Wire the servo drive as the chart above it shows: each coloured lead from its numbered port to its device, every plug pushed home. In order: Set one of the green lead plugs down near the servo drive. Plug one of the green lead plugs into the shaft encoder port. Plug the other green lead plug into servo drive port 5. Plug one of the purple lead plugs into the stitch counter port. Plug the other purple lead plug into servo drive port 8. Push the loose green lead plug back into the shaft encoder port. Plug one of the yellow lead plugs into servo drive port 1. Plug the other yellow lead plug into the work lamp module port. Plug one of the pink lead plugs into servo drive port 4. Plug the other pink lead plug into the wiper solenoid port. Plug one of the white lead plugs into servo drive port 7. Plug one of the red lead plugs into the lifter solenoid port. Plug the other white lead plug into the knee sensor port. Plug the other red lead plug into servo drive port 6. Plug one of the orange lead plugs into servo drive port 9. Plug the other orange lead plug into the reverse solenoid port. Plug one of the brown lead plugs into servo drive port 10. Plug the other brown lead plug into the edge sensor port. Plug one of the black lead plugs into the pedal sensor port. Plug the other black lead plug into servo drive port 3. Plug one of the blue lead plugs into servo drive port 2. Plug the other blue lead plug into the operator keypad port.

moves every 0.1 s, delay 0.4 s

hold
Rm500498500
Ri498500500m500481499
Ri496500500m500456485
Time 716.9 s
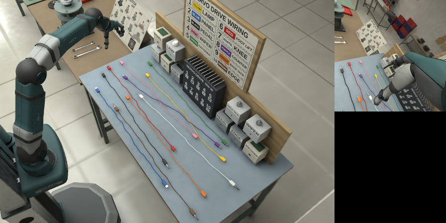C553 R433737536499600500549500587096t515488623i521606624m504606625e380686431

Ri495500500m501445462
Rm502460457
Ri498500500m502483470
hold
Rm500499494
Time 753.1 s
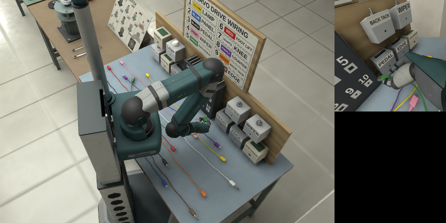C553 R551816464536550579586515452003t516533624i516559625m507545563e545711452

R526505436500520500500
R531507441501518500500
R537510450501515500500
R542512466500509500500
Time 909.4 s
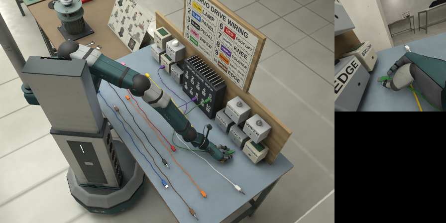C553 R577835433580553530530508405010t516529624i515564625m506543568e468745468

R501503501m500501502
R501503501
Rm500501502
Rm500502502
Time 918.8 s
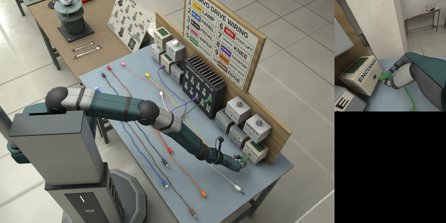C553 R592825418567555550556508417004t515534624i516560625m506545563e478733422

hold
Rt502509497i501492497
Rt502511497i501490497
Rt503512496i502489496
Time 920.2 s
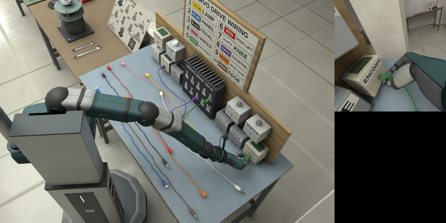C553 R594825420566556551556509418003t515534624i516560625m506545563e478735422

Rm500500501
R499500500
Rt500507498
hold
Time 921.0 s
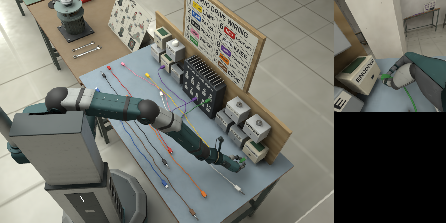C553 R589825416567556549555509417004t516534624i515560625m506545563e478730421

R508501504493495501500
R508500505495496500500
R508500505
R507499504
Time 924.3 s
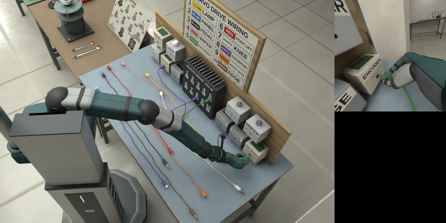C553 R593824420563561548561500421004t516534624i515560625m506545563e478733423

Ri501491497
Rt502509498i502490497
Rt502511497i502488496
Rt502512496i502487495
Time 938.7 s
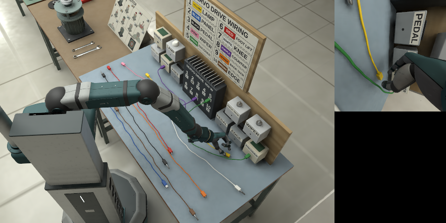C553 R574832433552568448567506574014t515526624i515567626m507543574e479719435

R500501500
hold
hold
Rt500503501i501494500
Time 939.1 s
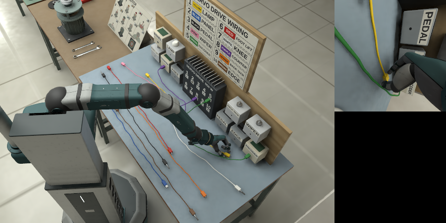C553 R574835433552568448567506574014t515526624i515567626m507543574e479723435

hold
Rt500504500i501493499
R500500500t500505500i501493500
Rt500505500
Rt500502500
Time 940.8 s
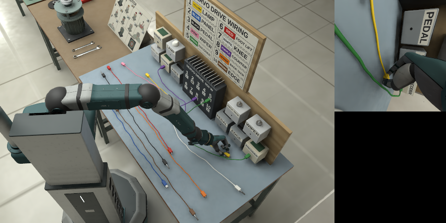C553 R574835433552568448567506574004t515532624i516559625m507544567e479723435

R479456509496495502500t501507498i501493498m500501498
R469453512493493503500t501509498i501492498
R461455518491490503500t501510497i501490497
R457459525490487503500t501511497i502488496m500500499
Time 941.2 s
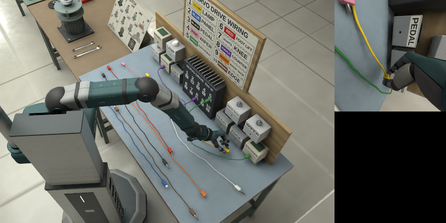C553 R569820436553567449564507576005t515532624i516559625m507544565e477709436

R455468534490485503500t501512496i502486495
R454475542491484503500t501514496i502485495
R454480545491483503500
R455483547491481502500
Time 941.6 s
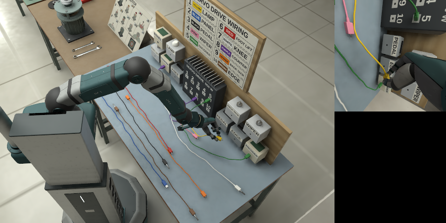C553 R555803443559563449553518583004t515532624i516559625m507545564e468685440

R456488550490480502500
R457493552490479502500
R460499555490477501500
R463505558490476500500
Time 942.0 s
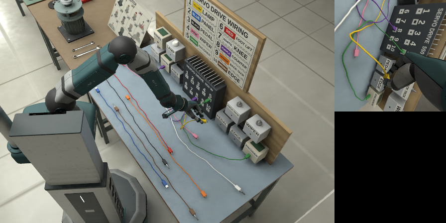C553 R534793465570558459526533591004t515533624i516558625m507545563e457672449

R467512559490476500500
R470516560490476500500
R476516561490477499500
R483514561492479499500
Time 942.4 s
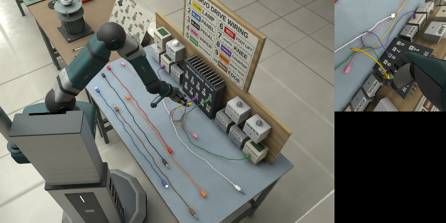C553 R518793489581553476495547588004t515533624i516558625m507545563e449667459

R494510556494484499500
R504507548496489499500
R509503537497493499500
R509501525498496500500
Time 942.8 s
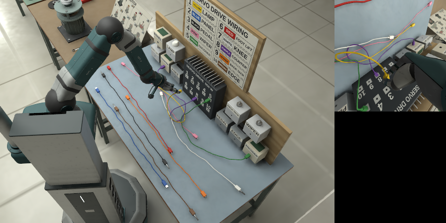C553 R510799514586550495470559575004t515533624i516558626m507545563e446673472

R504500513499498500500
R500500505
Rt501509497i502490496
Rt501505499i501494498
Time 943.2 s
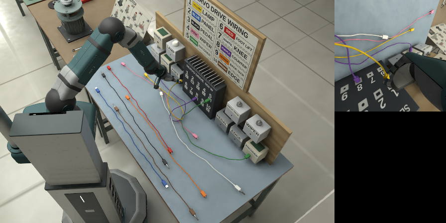C553 R514800527587549501464562570004t515533624i516558626m507545563e446679479

hold
hold
hold
R503499502500500501500
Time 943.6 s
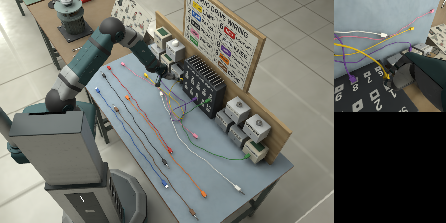C553 R514801528587549502463562569005t515532624i516559625m507545563e446679479

R507499505499501502500
R509499506499501502500
R508500506
R507500505499500501500
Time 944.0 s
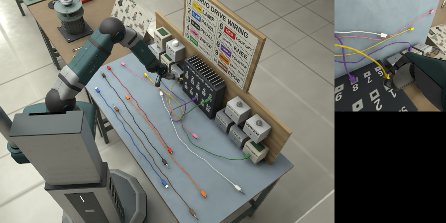C553 R514800529587550502463562569005t515532624i516559625m507545563e446679479

R507500504
R506500504500500500500
R505499504
Rt500507498i501493498
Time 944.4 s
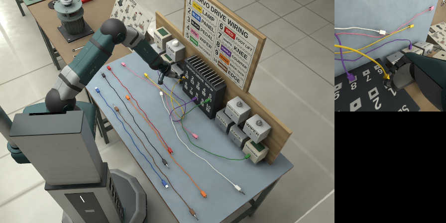C553 R518800531586552500462562569005t515532624i516559625m507545563e447681480

Rt499509497i501492497
Rt499510497i501490497
Rt500512497i502489496
Rt500513496i502487495
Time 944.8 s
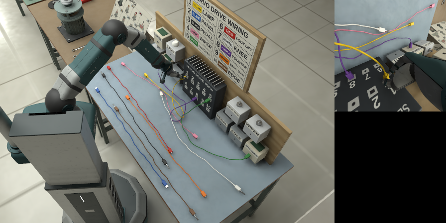C553 R519800532586552500463562569005t516532624i516558625m507545563e448682480

Rt500514496i502486495
Rt500518494i503483493
Rt502525490i505476489
Rt502526489i505475488
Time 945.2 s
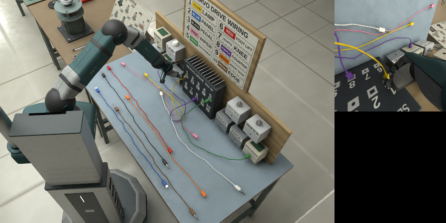C553 R519800532586552500463562569004t516532624i516558625m507545563e448682480

Rt502527489i505474488
R502500501
R504500502
R506499504
R507499505
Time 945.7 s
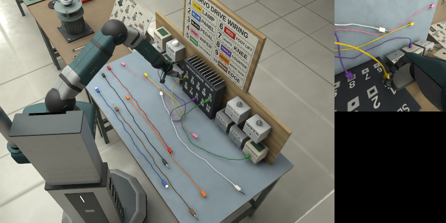C553 R519800532586552500463562569003t516533624i516558625m507545563e448682480

R508500505
R509500506
R510499507
R512499507
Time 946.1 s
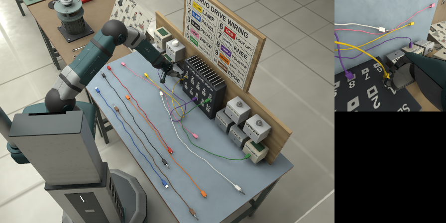C553 R520800533585552500462562569003t517533624i516558625m507545563e448683480

R513499508
hold
R510500506501500499500
hold
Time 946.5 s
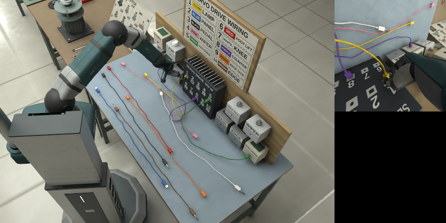C553 R521800534585552500462562569003t518533624i516558625m507545563e449684481

hold
R504500503t499514496i502486495
R500500500t499500500i500499500
R499501499t500498500i500502500
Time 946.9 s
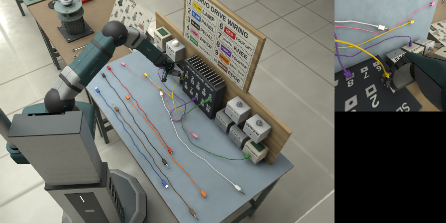C553 R521800534585552499462562568003t519533624i517557625m507545563e449684481

R498499499t501497500i500504500
R490495498500499500500t500494500i500508500m500500502
R480490497t498495500i499509500m500497504
R472485496502501501500t497498500i499505500m500499507
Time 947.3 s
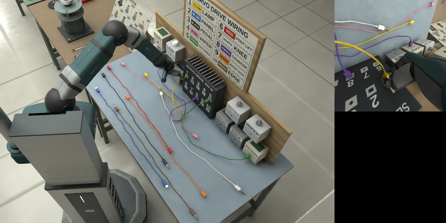C553 R521800534586552500463562569005t518531624i516558625m507545563e448683480

R468483496505505504500m499500506
R470484495510513508500t498501500m499501506
R474486495515522512500m500499503
R476493499519527515500m500500502
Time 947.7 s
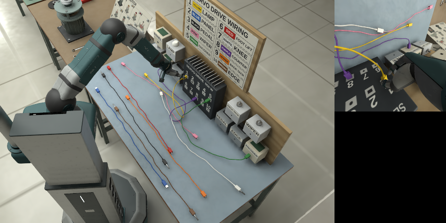C553 R515797533585552501462562569014t518526624i516567625m507543566e444677479

R478501504521529517500m500501502
R480509512522529518500
R483515519522529519500
R484518522522529520500
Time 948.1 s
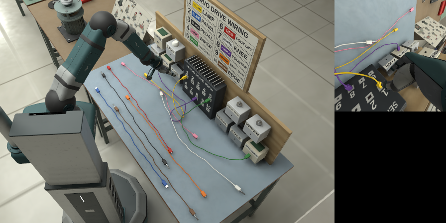C553 R502791530577564492473543586014t515526624i516567625m506543573e438669477

R484518521522529521500
R484518520523529521500
R484518520523528521500
R484519519523527521500
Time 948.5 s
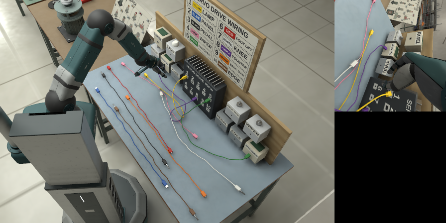C553 R492798537547588489513505599014t515526624i516567625m506544574e438672480

R484519519523527522500
R484519517523527523500
R486519515523527523500
R490517510522527523500
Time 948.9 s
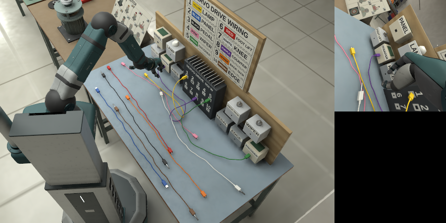C553 R485806546516598508555485582014t515526624i516567625m506544574e439679486

R494516506522526523500
R494521505520524521500
R493527506518520519500
R493527508513514514500
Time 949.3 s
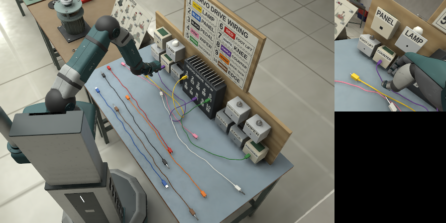C553 R479813553494593535584486552014t515526624i516567625m506544574e440688492

R494522507508508509500
R497512503504504504500
hold
hold
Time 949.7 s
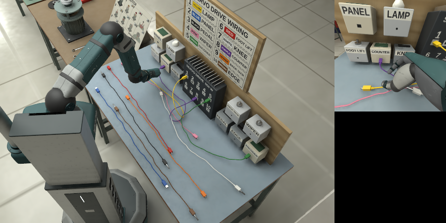C553 R475822557484576563598504520014t515526624i516567625m506544574e442700497

R500500500
hold
hold
hold
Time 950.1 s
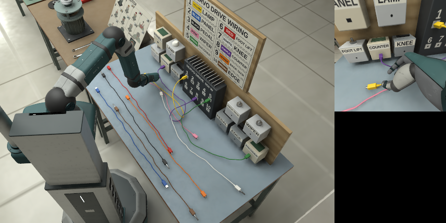C553 R474827558483572568598508516014t515526624i516567625m506544574e442704498

R497502505500499500500
R493504511500498500500
R490507515500497500500
R488509516500496500500
R488511515500496500500
R490511514500497500500
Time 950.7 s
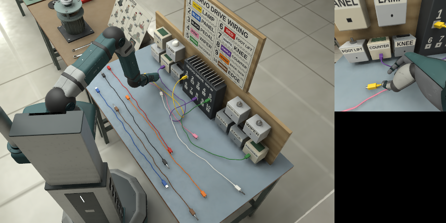C553 R473827561482572567598508517014t515526624i516567625m506544574e441705499

R492511510500498500500
R496509506
R498507502
R499504501
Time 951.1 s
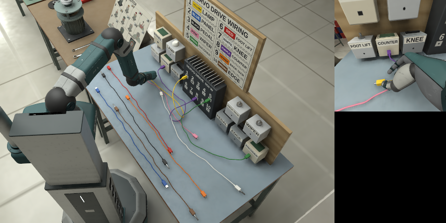C553 R468831567479572566597508522014t515526624i516567625m506544574e438710502

R500502500
hold
R500501500500500500500
Ri499500500
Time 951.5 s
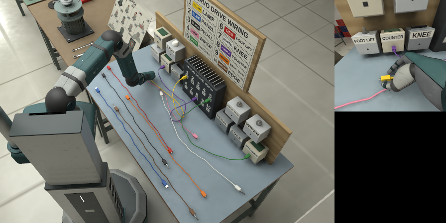C553 R467835569478572566597508523014t515526624i516567625m506544574e438713503

Rt500505500i499496500
hold
Rt500505500i500495500
Rt500504500i501495500
Rt500504500i501495500
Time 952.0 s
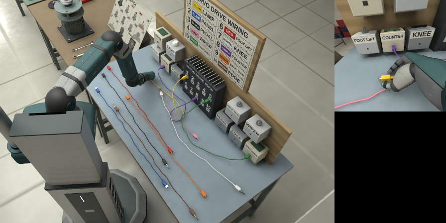C553 R467835569478571567597508523011t515529624i515566625m506544574e438713503

Rt500504500i500495500
Rt500500499i500499500
Rt500506498i500494498m500500499
Rt501512496i502488495m500500497
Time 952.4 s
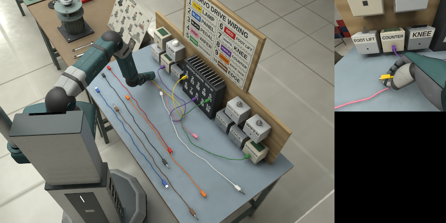C553 R467835569478572566597508523004t515533624i516561626m506544574e438713503

Rt501515495i502485494
Rt500510497i501491497m500500497
Rt500506498i501496499m500500497
Rm500500497
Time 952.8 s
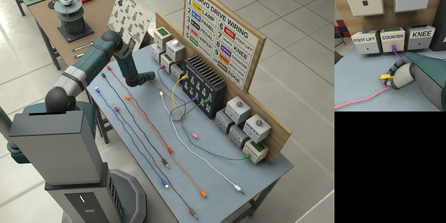C553 R467835569478572566597508523002t516534624i516558625m506544572e438713503

Rm500500497
R500500500m500500497
R500498500
R502488498m500500497
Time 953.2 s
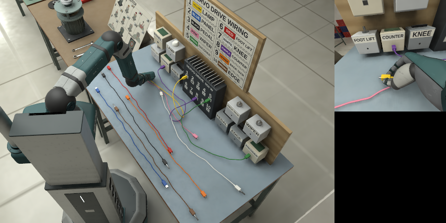C553 R467835569478572566597508523002t515534624i516559625m506544569e438713503

R504477496500501501500
R507466493501505504500
R509461491501509509500
R510460488502517518500i500494498m500501499
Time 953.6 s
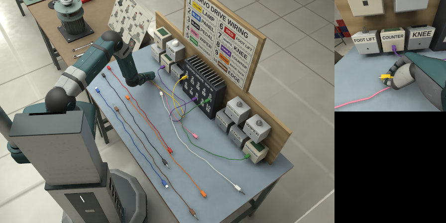C553 R467832568478572566597508523002t515534624i516559625m506544565e438711503

R509461486504524526500t501508498i501492498
R509462484504529529500t501510497i501491497m500500499
R509464484504531529500t501511497i502489496m500500499
R509468485503532528500t501512496i502488495
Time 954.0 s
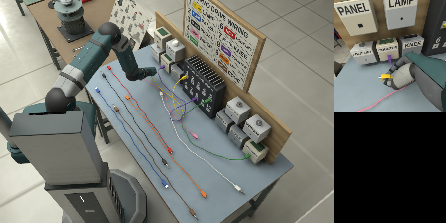C553 R471815564478565573596527504002t515534624i516559625m507545564e437695498

R509472486502533527500t501514495i502487495
R511475489501534526500
R516478493501534524500
R524483500500532520500
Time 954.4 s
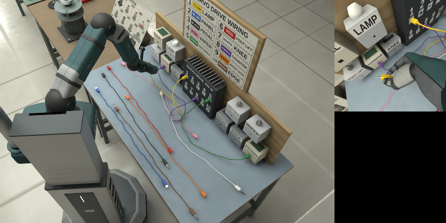C553 R475802558488554583575560472002t516535624i516558625m507545563e435679489

R530488507499527516500
R529494510499520511500
R523498509500513507500
R513499505500507503500
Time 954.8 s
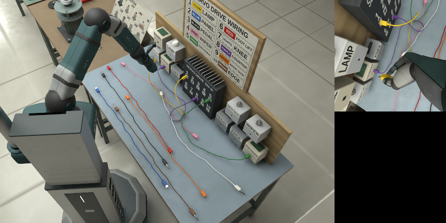C553 R484791556515552584524581446001t516535624i516558625m507545563e433672484

Rt501511497i502489497
Rt500506498i501494498m500500499
Rt500505499i501495499
Ri501495498m500500501
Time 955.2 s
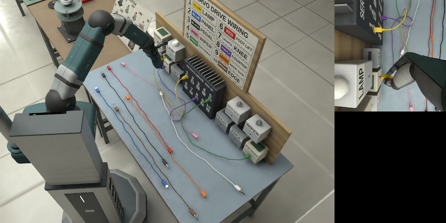C553 R492791559524554580507582443001t516535624i516558625m507545563e436676485

Rm500500501
hold
hold
R504500502499500500500
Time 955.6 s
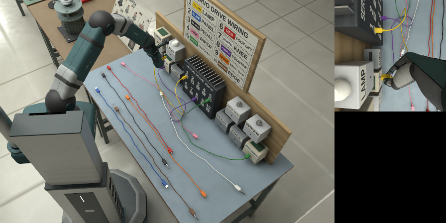C553 R493790559524554580507582443003t516534624i516559625m507545563e436676485

R507500505498500501500
R508500506
R508499506
R508499506
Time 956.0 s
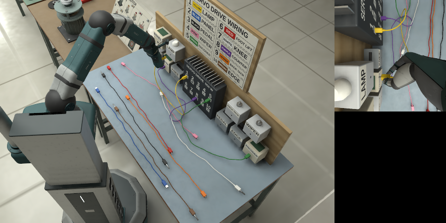C553 R494790560524555580507581442003t515535624i516559625m507545563e436676485

R507500505
R506500504
R505500503
hold
